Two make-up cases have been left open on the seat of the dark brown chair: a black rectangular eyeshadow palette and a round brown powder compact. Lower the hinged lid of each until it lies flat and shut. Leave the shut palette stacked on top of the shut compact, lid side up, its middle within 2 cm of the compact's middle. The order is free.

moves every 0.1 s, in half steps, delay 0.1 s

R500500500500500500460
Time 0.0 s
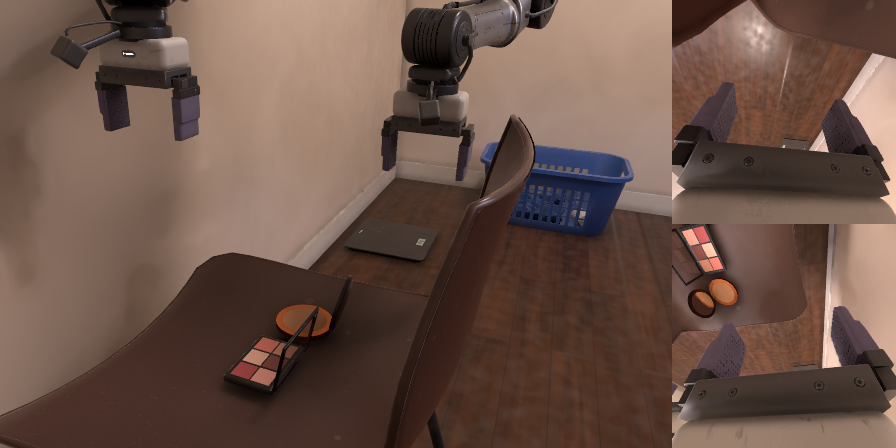C523 R443548430500600500406500535094e431497510 L533565449500600500406500535094e579505516

R521494497500500500460 L505500516
R554486491500498500460 L515500541
R587482488500496500460 L528500565
R601478486500496500460 L533500577
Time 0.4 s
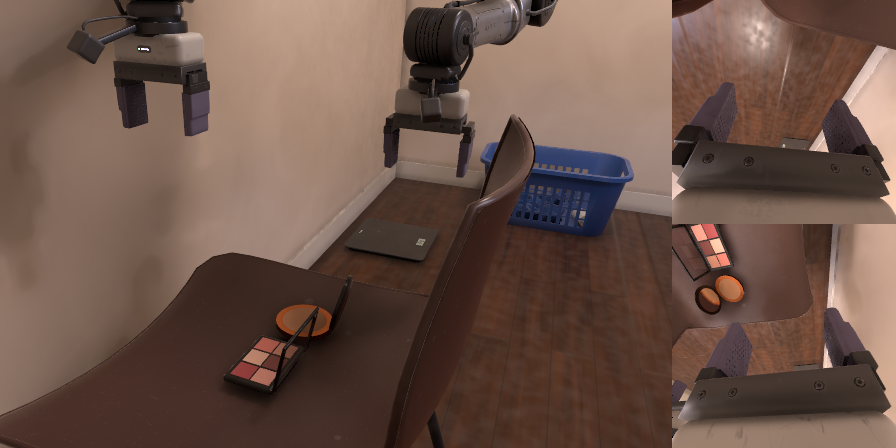C523 R453546428500600500406500533070e436498508 L536565457500600500406500535094e582503523

R605474483500496500460 L528500570
R605474483500496500460 L520500555
R604474481500496500460 L512500530
R606474481500496500460
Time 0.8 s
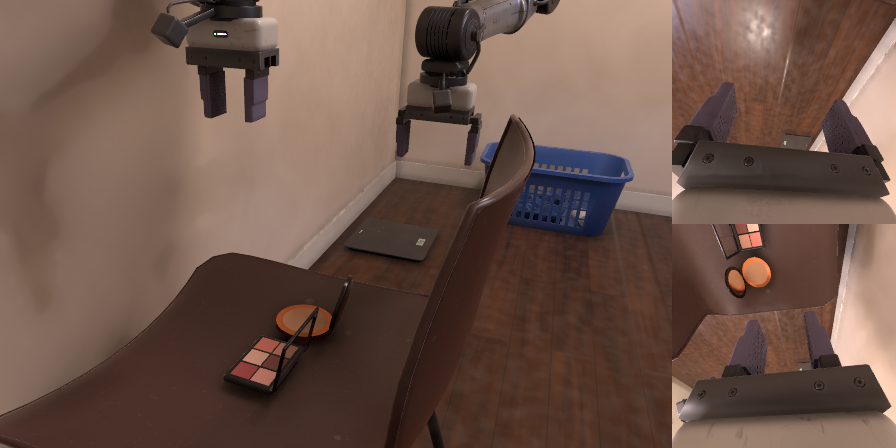C523 R476540425500600500405500531034e448499501 L540565469500600500406500535094e588499533

R606474481500496500466
R605476483500496500500
R605476483500496500500
R605474483501496498500
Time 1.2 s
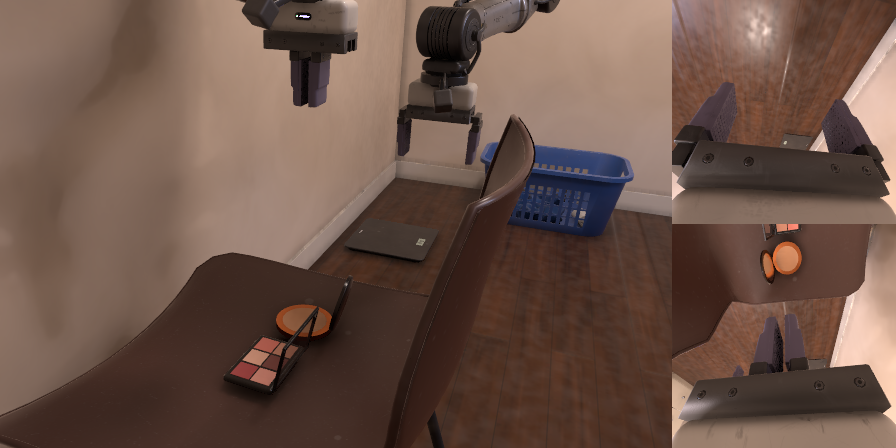C523 R498535421499600500404499528000e463497494 L540565469500600500406500535094e588499533

R590476485
R572482489500498500500e537482471 L500500500
R544490493e513486478
R515496496e501492489
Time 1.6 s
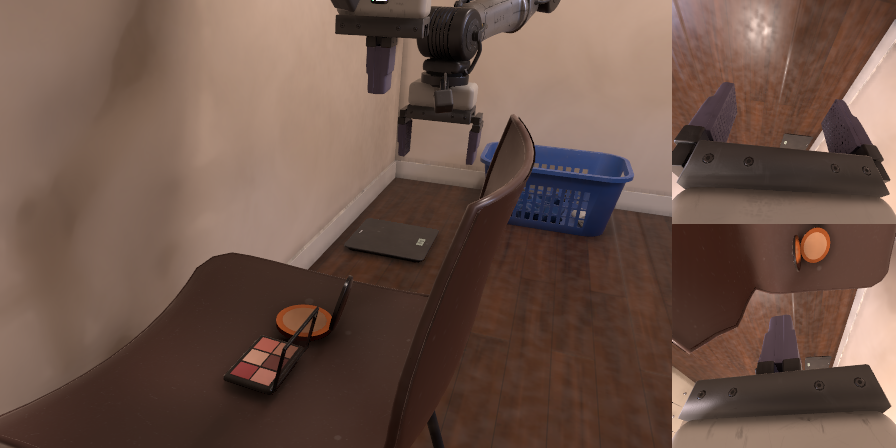C523 R514531419499600500404499526000e471494489 L540565469500600500406500535094e588499533

hold
hold
R500500500
R500502500 L500502500
R500508500e499510502 L500510500e500510500
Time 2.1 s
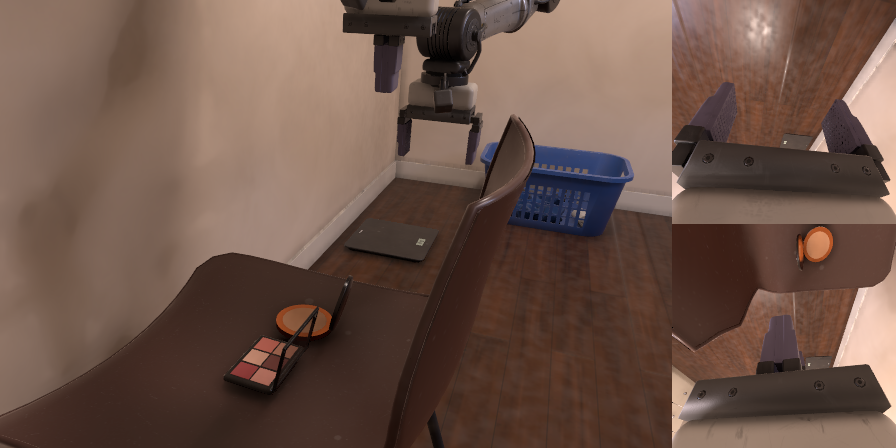C523 R515531419500600500404500526000e472493487 L540565469500600500406500535094e588499533

R500520500e500522500 L500520500e500522500
R500530500e500532500 L500530500e500532500
R500536500e500538500 L500536500e500538500
R500544500e499542502 L500544500e500542500
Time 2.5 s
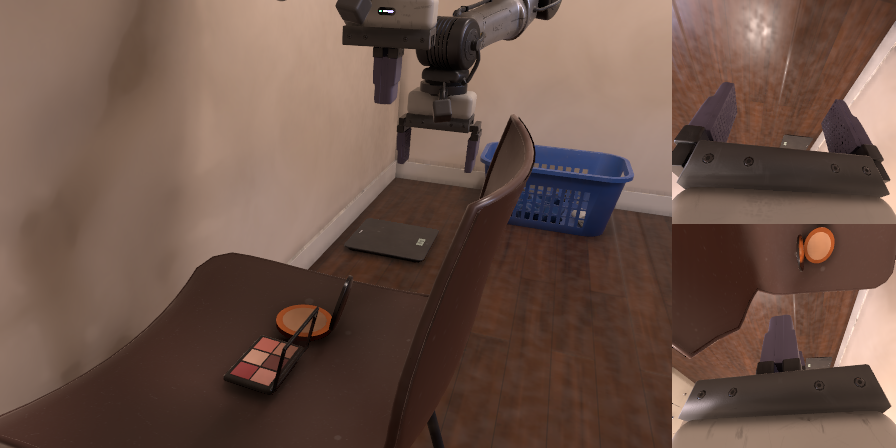C523 R515535419500600500404500526000e472497488 L540569469500600500406500535094e588503533

R500554500e501544503 L500552500e499544497
R500552500e501544503 L500552500e499544497
R500544500e499542502 L500544500e500542500
R500540500e497542501 L500540500e500540500
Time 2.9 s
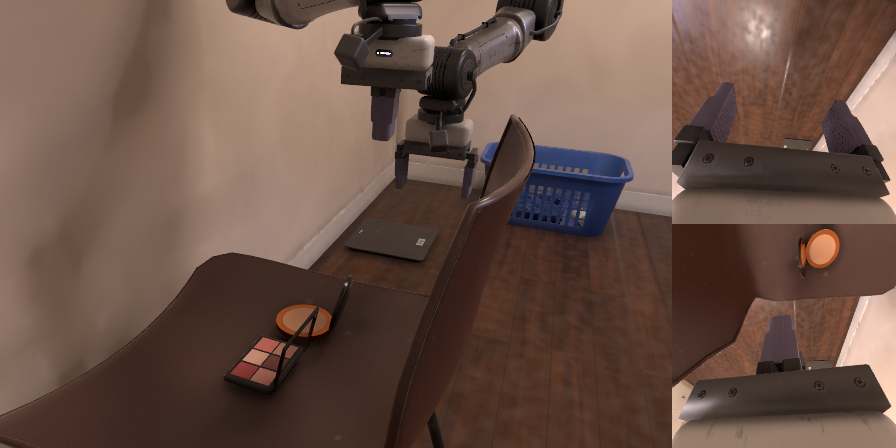C523 R515546419500600500404500526000e472506488 L540580469500600500406500535094e588512532

R500540500e499542502 L500540500e500540500
R500538500e500542500 L500540500e500540500
R500540500e500542500 L500540500e500542500
R500544500e500542500 L500542500e500542500
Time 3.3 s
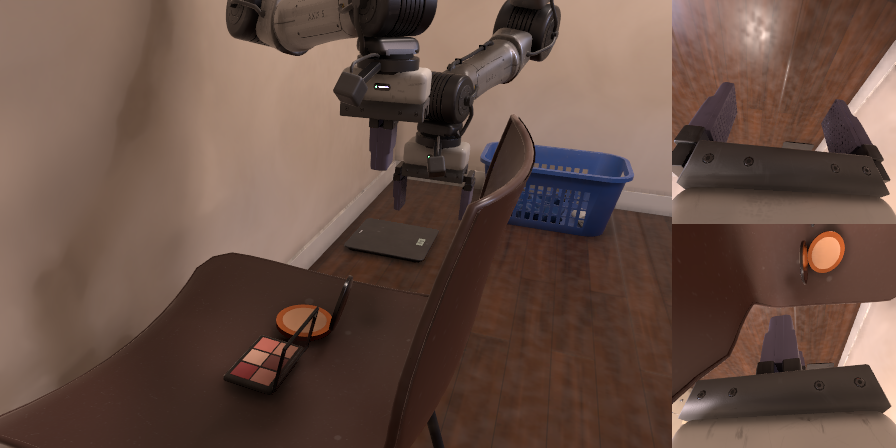C523 R515556419500600500404500526000e472517488 L540590469500600500406500535094e588524532

R500542500e499542502 L500540500e500542500
R500542500e499542502 L500542500e500542500
R500540500e500542500 L500540500e500542500
R500540500e500542500 L500542500e500542500
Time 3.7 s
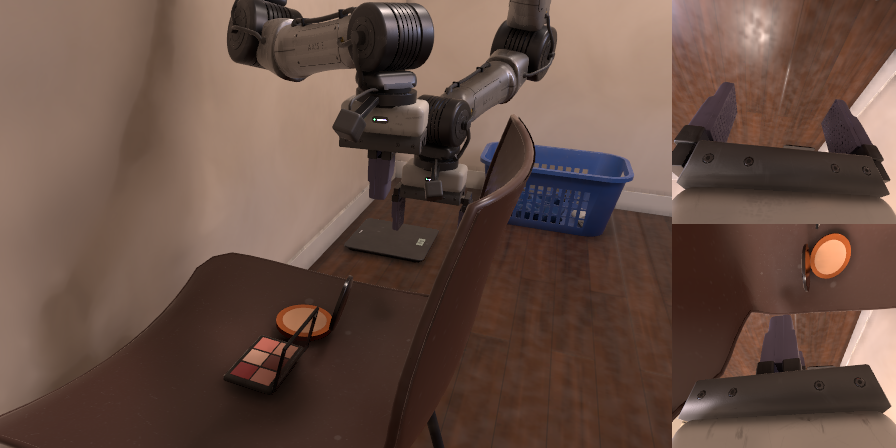C523 R515565419500600500404500526000e472526488 L540599469500600500406500535094e588533532

R500540500e500542500 L500542500e500542500
R500542500e500542500 L500542500e500542500
R500542500e500542500 L500540500e500542500
R500542500e500542500 L500542500e500542500
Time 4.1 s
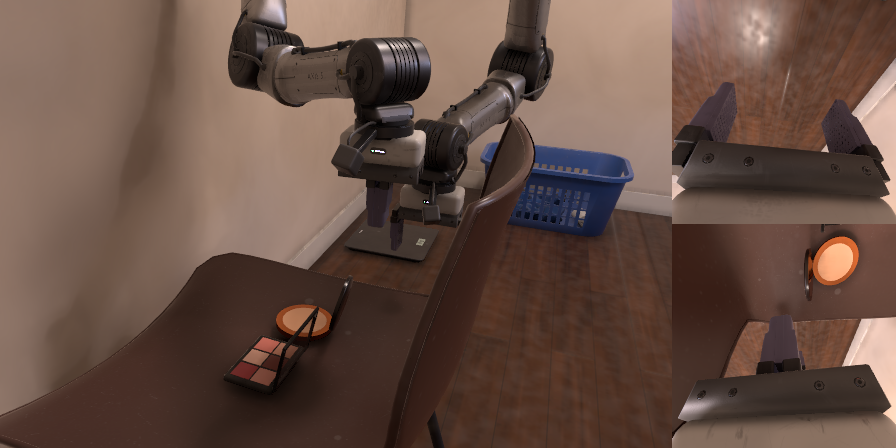C523 R515573419500600500404500526000e472533488 L540607469500600500406500535094e588540532

R500542500e500542500 L500542500e500542500
R500542500e499542502 L500542500e500542500
R500540500e500542500 L500540500e500542500
R500540500e498542499 L500540500e500542500
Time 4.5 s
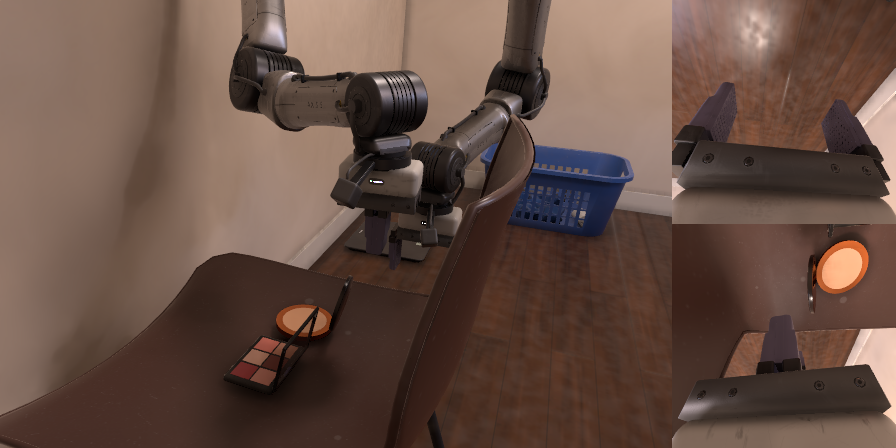C523 R515582419500600500404500526000e472542488 L540616469500600500406500535094e588549532

R500536500e498542499 L500536500e501540503
R500528500e498540499 L500528500e501540503
R500518500e500528500 L500520500e501526503
Le500510500
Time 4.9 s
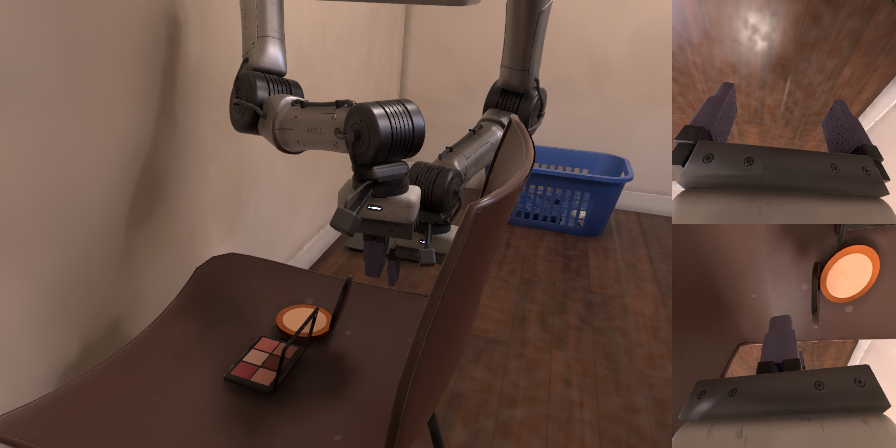C523 R515590419500600500404500526000e472551488 L540623469500600500406500535094e588558533

hold
hold
R500504500
hold
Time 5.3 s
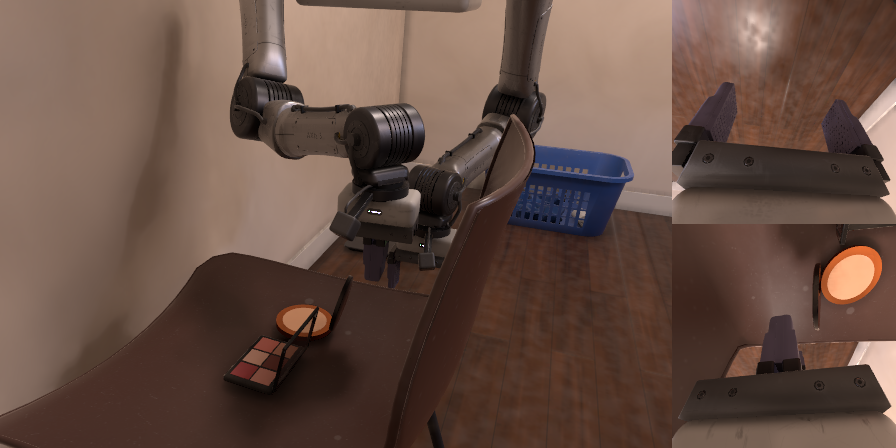C523 R515590419500600500404500526000e472552488 L540624469500600500406500535094e588559533

hold
R489518504500498500500
R476536508
R462534514
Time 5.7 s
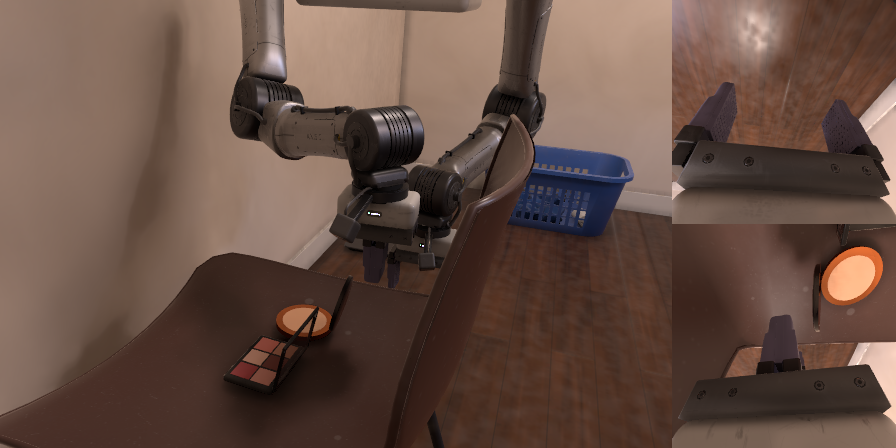C523 R514592419500600500403500526000e471553488 L540625469500600500406500535094e588559533

R453516514
R448504514
R449502512
R451510513
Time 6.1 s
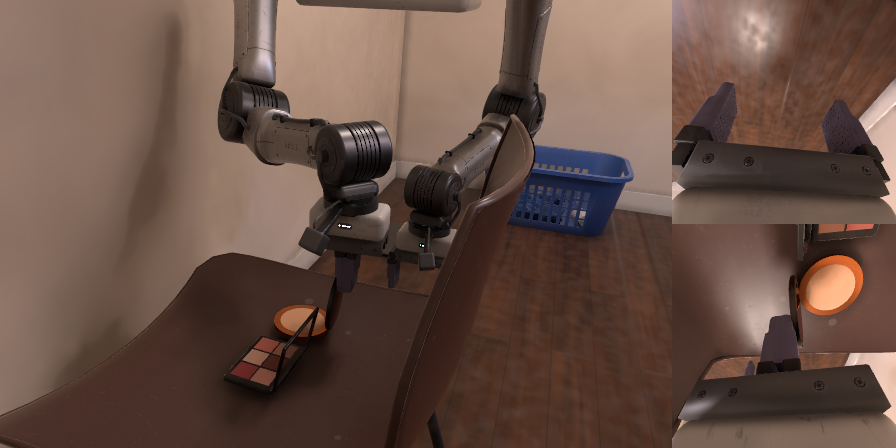C523 R504596422500600500403500525000e465556493 L540625469500600500406500535094e588559533

R453518514
R456526512
R462532510
R467538508
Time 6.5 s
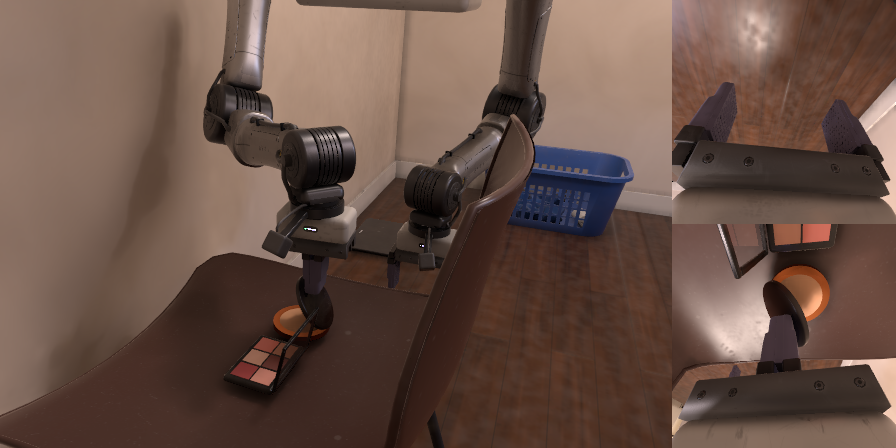C523 R494600424500600500403500525000e458558497 L540625469500600500406500535094e588559533

R473544509498500499500
R481542506
R489538504
R497534501
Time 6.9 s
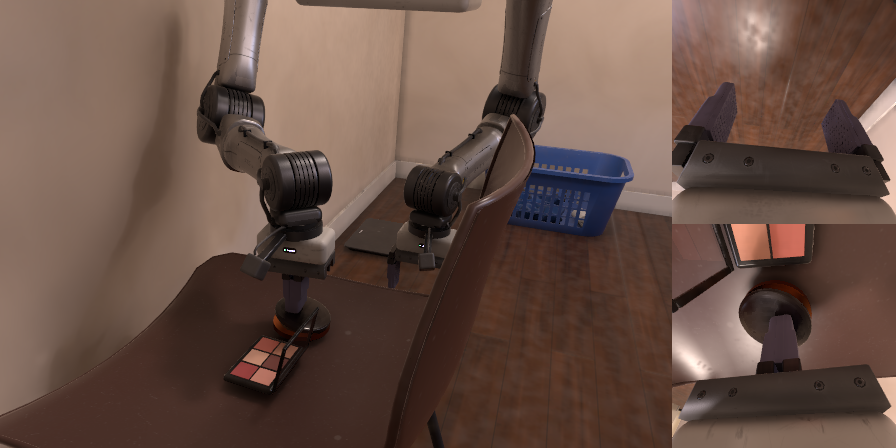C523 R488610426500600500403500525000e454559501 L540625469500600500406500535094e588559533

R500532500
R498532504
hold
hold
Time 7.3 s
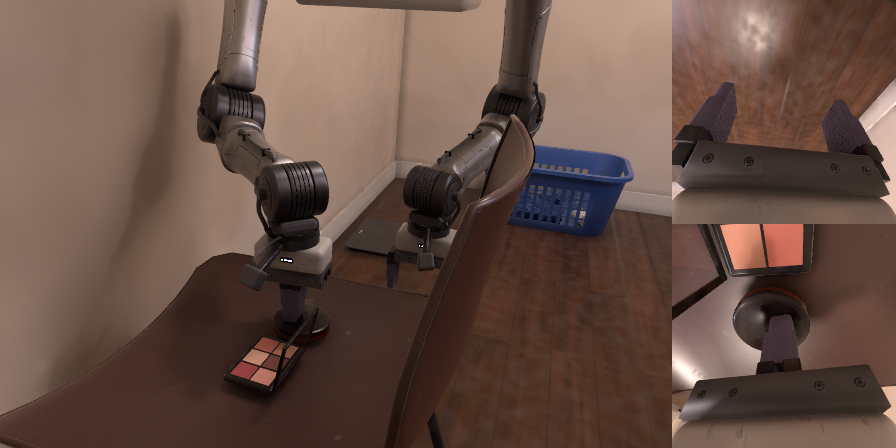C523 R488611425500600500403501525000e455559500 L540625469500600500406500535094e588559533

hold
R501496498
R505462489
R514430467e501482462
R521420445500500500500e511472443
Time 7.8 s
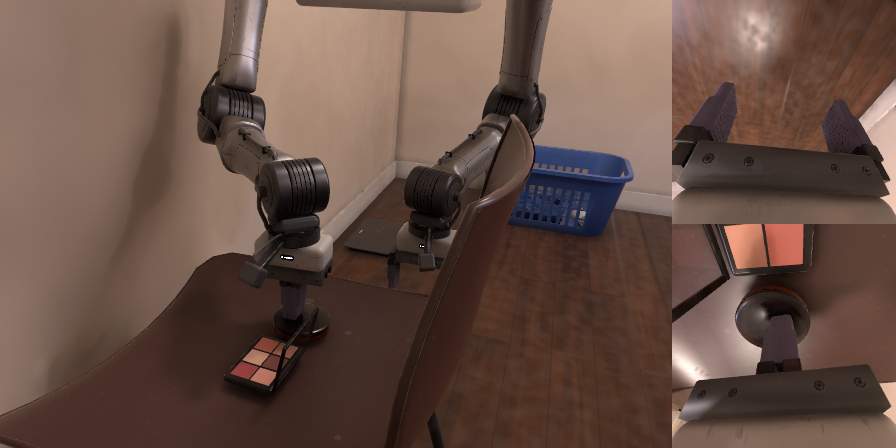C523 R488608425500600500403500525000e455559499 L540625469500600500406500535094e588559533

R526434426500502500500 L499500497
R532454418500506500500
R536478415500510500500
R536498415500512500500
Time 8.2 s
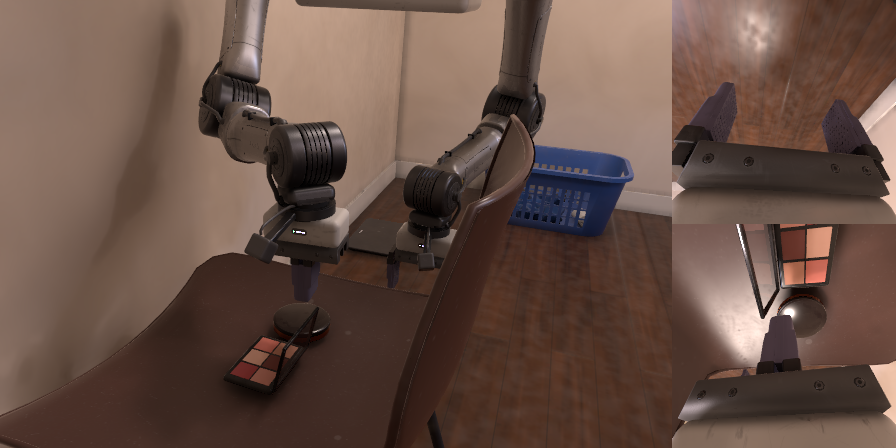C523 R493594410500600500404500527000e460551485 L540625469500600500406500535094e588559533

R529504429500512500500
R522504448498508499500
R509504473498504499500
R502502492
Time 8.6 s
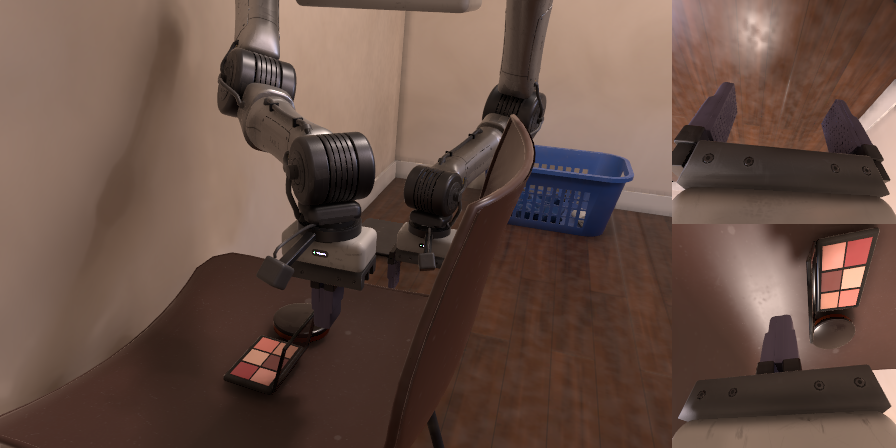C523 R500594395500600500406500535000e471540471 L540625469500600500406500535094e588559533

hold
hold
R486520506
R470536512
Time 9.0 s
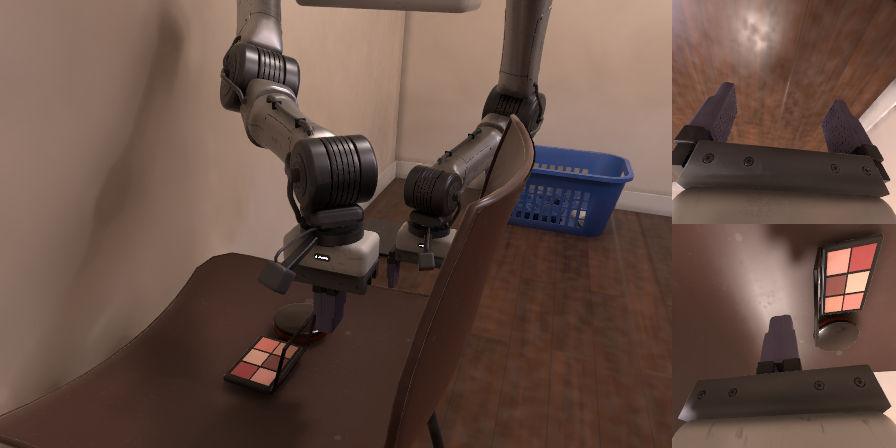C523 R500594394501600500406501535000e471538470 L540625469500600500406500535094e588559533

R455528518
R453508519
R453504519
R453510517
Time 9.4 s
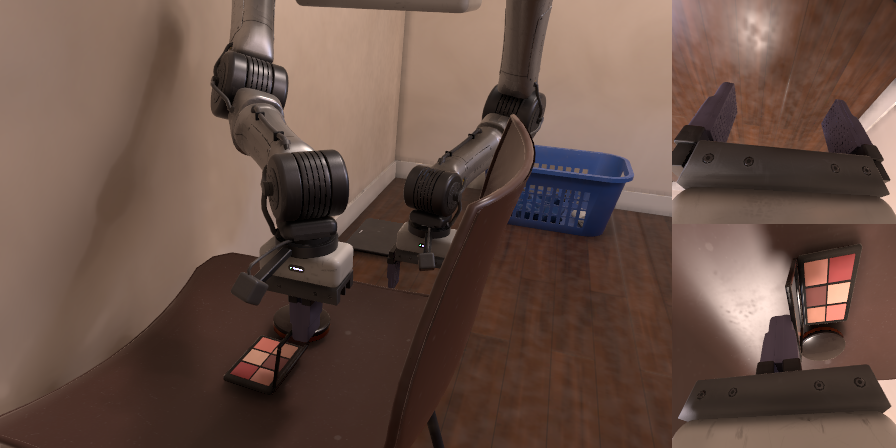C523 R492599397501600500406501535000e466543474 L540625469500600500406500535094e588559533

R456520516
R459526515
R464534513
R472540511
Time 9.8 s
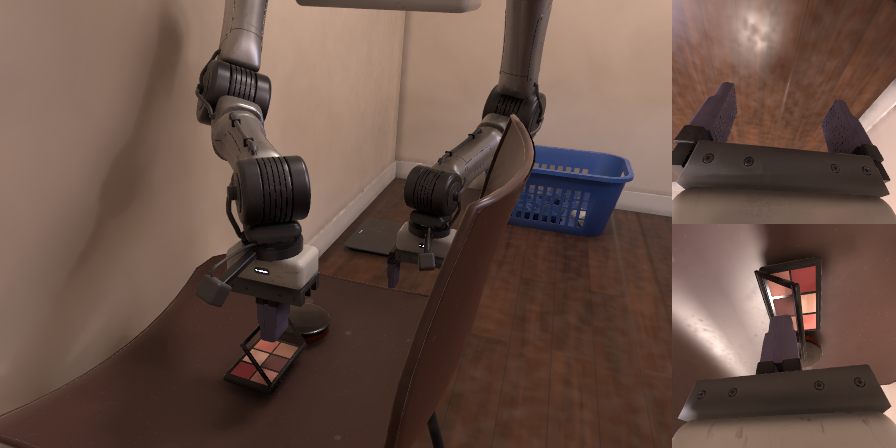C523 R483603401501600500406501535000e459546478 L540625469500600500406500535094e588559533

R483542507
R491538504
R497534501
R499530502
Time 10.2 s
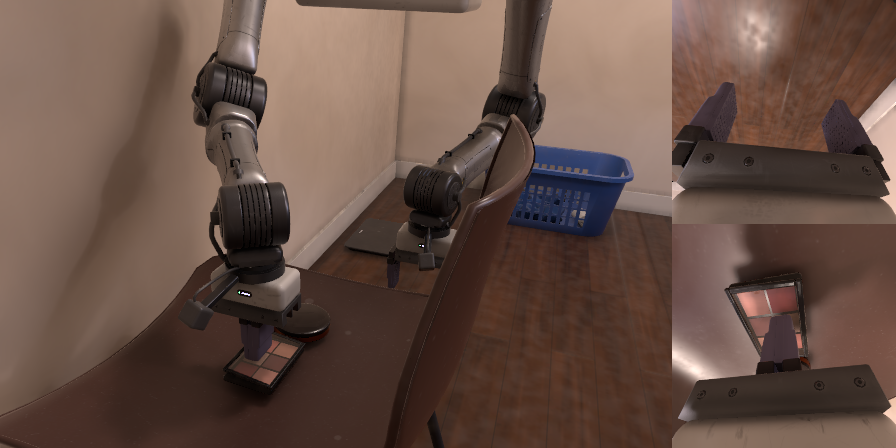C523 R478611402501600500406501535000e458547480 L540625469500600500406500535094e588559533

R498530504
R498530508
hold
hold
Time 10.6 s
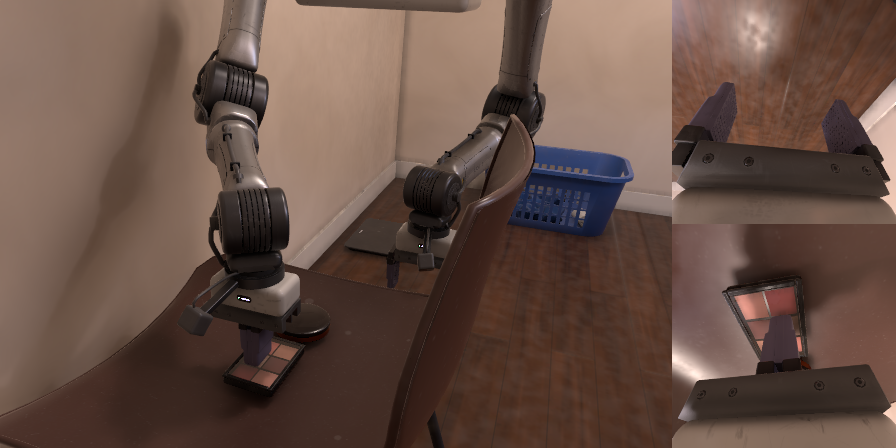C523 R478612401501600499406501535000e459546479 L540625469500600500406500535094e588559533

R501506507
R504486506502500501540
R510476498500500500540
R515476488498500499540
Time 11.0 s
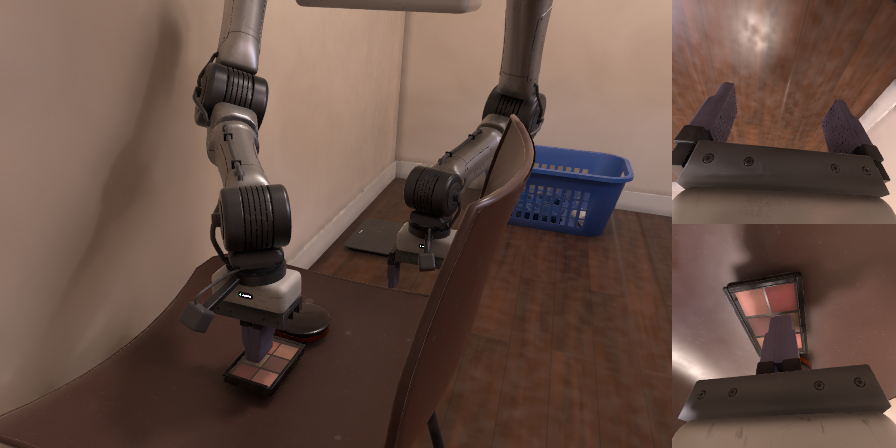C523 R479610402500600500406500535000e459547479 L540625469500600500406500535094e588559533

R513488488500500500540
R505496494500500500540
R502500501500500500540
R500500504500500500540
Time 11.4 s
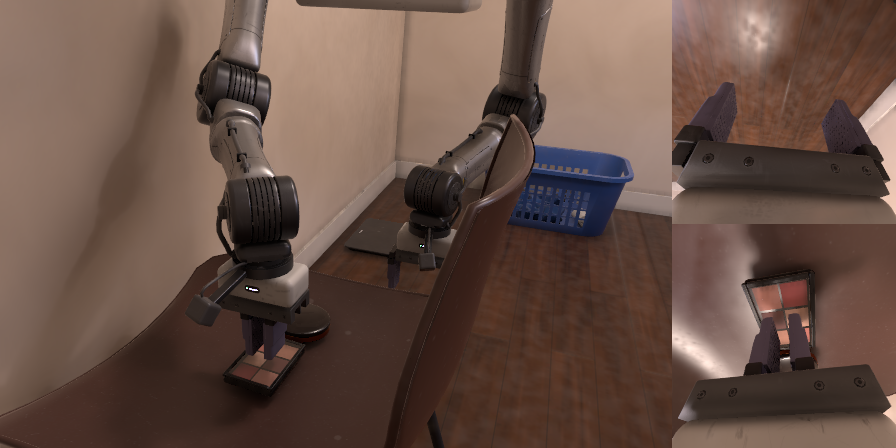C523 R481608400501600500406501535018e460546478 L540625469500600500406500535094e588559533

R499500502500500500540
R501500498500500500540
R501500498500500500540
R500500500500500500535
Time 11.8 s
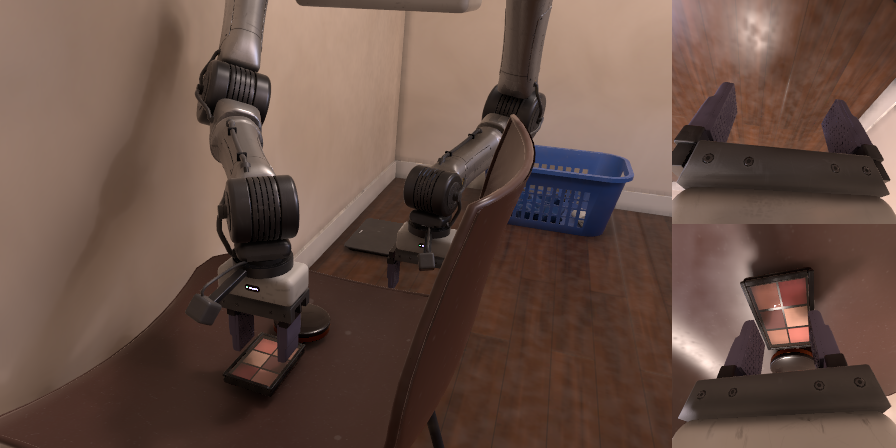C523 R481608400501600500406501535054e460546478 L540625469500600500406500535094e588559533

hold
hold
hold
hold
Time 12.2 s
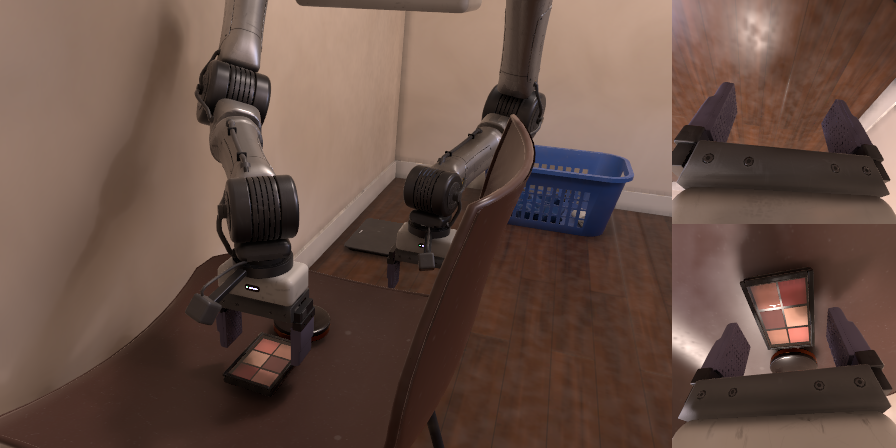C523 R481608400501600500406501535085e460546478 L540625469500600500406500535094e588559533

hold
R499514502
R499528502
R502530501
R502524501500500500478
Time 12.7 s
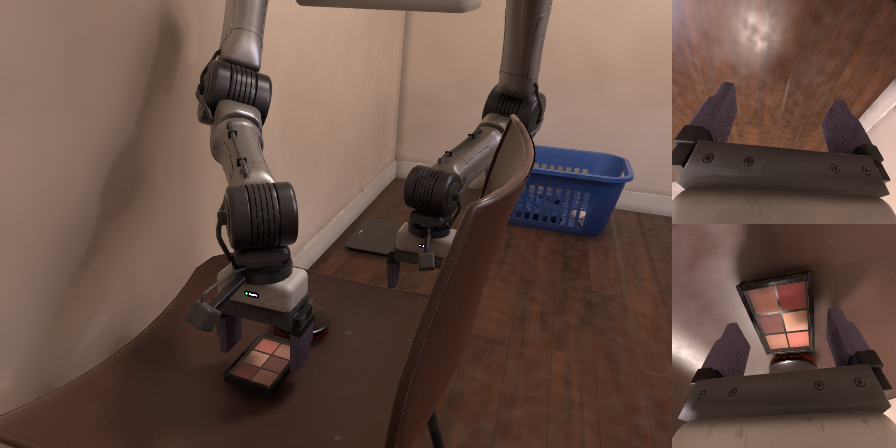C523 R481611401500600500406500535085e461546477 L540625469500600500406500535094e588559533

R500514500
R498508499
hold
hold
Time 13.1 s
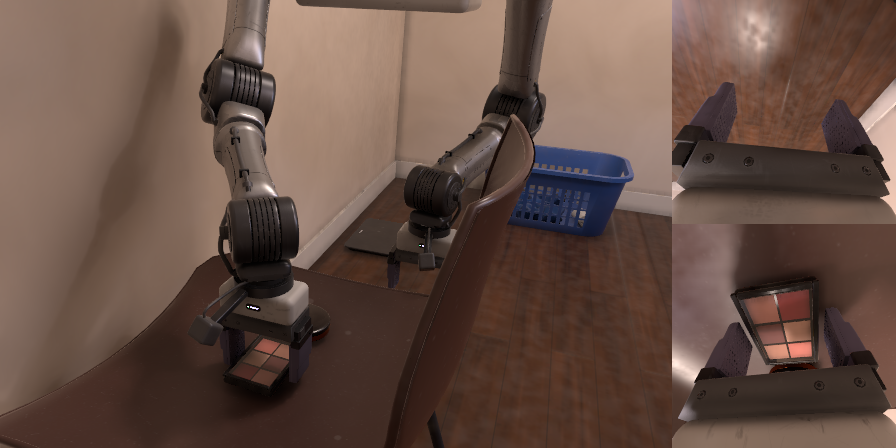C523 R481614401500600500406500535071e462545477 L540625469500600500406500535094e588559533

hold
hold
R500500500500500500496
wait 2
R500480500
R501462503e479508510
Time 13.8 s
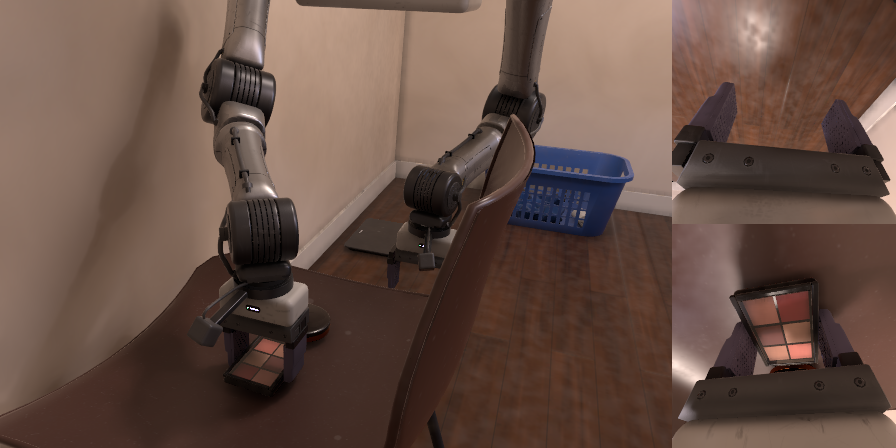C523 R481614401500600500406500535066e462545477 L540625469500600500406500535094e588559533

R504456513e477514520
R508462524
R508478520
hold
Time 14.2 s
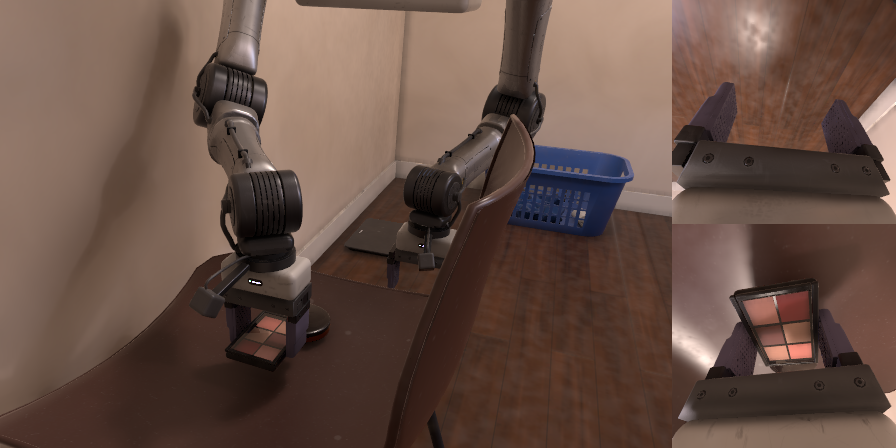C523 R482605404501600500406501535066e458549482 L540625469500600500406500535094e588559533

R500500500
hold
R500498504
R513500531
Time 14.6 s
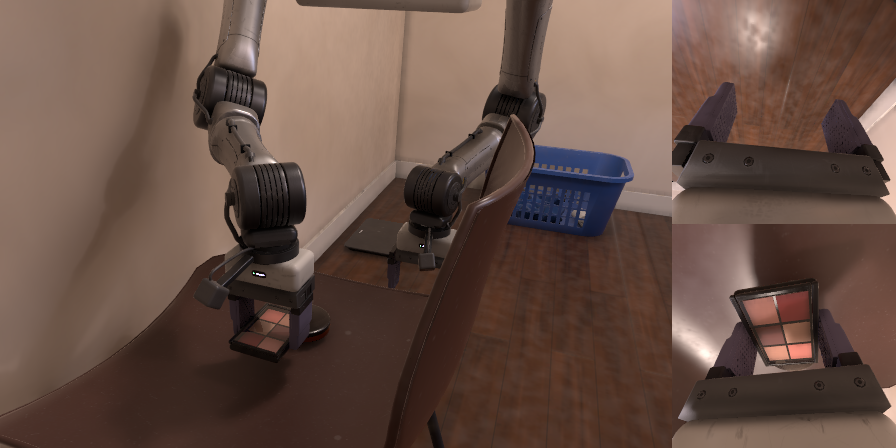C523 R482605404501600500406501535066e458549482 L540625469500600500406500535094e588559533

R527502558
R533504577
R532506579
R524512559
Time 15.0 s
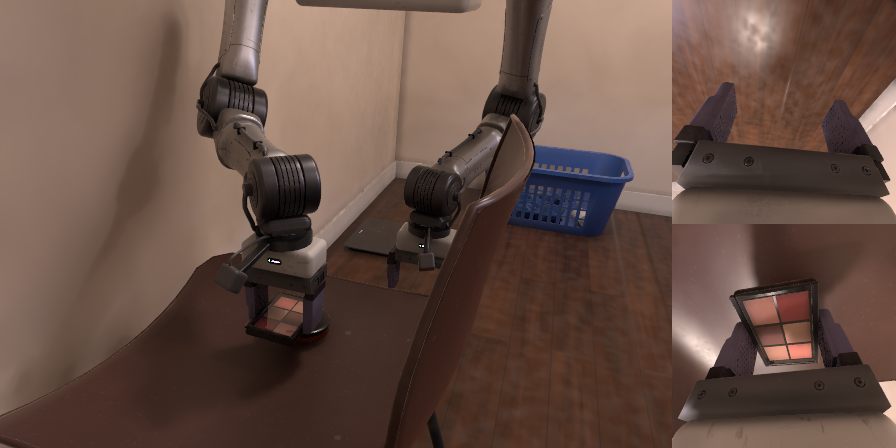C523 R487605415501600500406501535066e457555491 L540625469500600500406500535094e588559533

R518520536
R508522515
R502520505
R498512499
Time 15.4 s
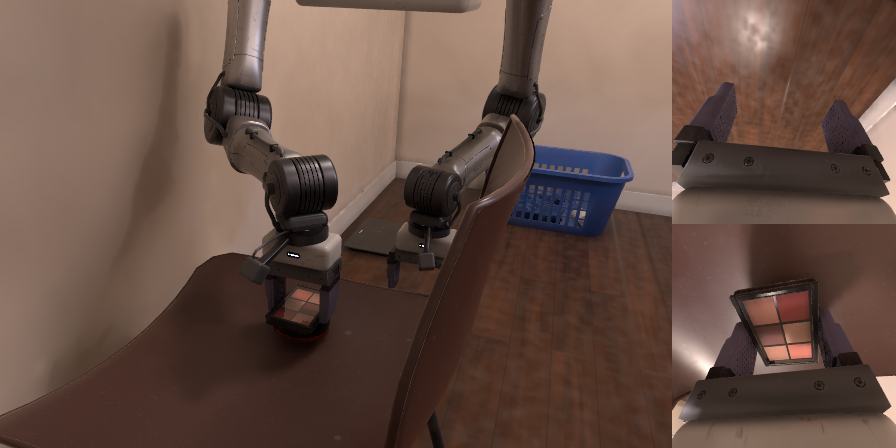C523 R491609424500600500406500535066e458559499 L540625469500600500406500535094e588559533

hold
R500502500
R500502500
R500502500500500500510
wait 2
